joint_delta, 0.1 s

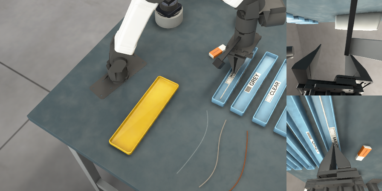R joints 49 26 96 54 91 -54, 328 -50 18, 6 4 -100, -97 -22 -6, 3. L joints -42 -76 165 23 39 -27, 270 327 120, 95 -19 -24, 24 96 16, 75. Camera 628 -641 810, -46 34 -82, 69 72 -8

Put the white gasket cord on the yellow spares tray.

R500472511498500500499
